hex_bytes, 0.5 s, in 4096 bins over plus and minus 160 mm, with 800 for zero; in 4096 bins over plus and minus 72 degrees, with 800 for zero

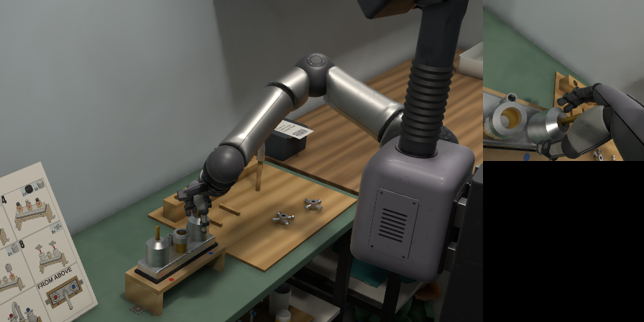R -34 799 1320, 1 100 2, -40 -1 92, 55, tips 13 6 105, 20 73 106, 5 73 106, -8 34 55. Base. Camera 928, 3 45 89, 100 -7 0

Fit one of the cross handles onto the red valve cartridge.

7F780256E800800800514800800800800800800800800800800800800800800800
